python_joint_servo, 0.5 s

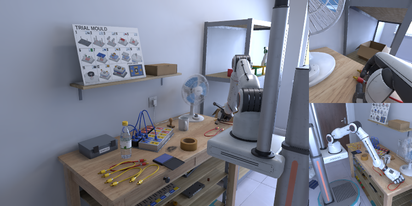R joints 57 59 90 -7 -27 49, 534 -615 1, 48 -5 -88, 21 -96 18, 10, tips 25 45 153, 25 91 157, 9 62 105, -14 57 94, -30 56 85. Torso joints 555. Base. Camera -311 1085 641, 65 -71 -25, -74 -67 0
arm.servo_j([1.003, 1.034, 1.576, -0.119, -0.474, 0.860])
arm.gripper.move(0.010)
arm.move_thumb(0.025, 0.045, 0.153)
arm.move_index(0.025, 0.091, 0.157)
arm.move_middle(0.009, 0.062, 0.105)
arm.move_ring(-0.014, 0.057, 0.094)
arm.move_little(-0.030, 0.056, 0.085)
torso.move(0.555)
base.move(0.000, 0.000, 0.000)

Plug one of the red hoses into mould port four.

arm.servo_j([1.006, 1.041, 1.566, -0.127, -0.471, 0.864])
arm.gripper.move(0.004)
arm.move_thumb(0.024, 0.048, 0.155)
arm.move_index(0.025, 0.084, 0.157)
arm.move_middle(0.009, 0.062, 0.106)
